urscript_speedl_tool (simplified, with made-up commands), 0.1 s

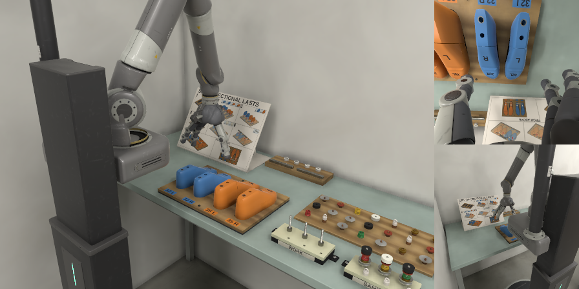R -23 562 1334, 0 100 0, -76 0 65, 147, tips 0 -84 179, 30 114 165, 0 86 180, -30 115 165. Base. Camera 709, 0 38 92, 100 -1 0

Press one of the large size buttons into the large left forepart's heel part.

speedl(in_tool([0.000, 0.000, 0.000, 0.00, 0.00, 0.00]), a=5)
rq_move(0)
set_thumb([0.000, -0.009, -0.010])
set_index([0.000, 0.027, -0.023])
set_middle([0.000, 0.000, 0.000])
set_ring([0.000, 0.042, -0.029])
set_base([0.000, 0.000, 0.00])
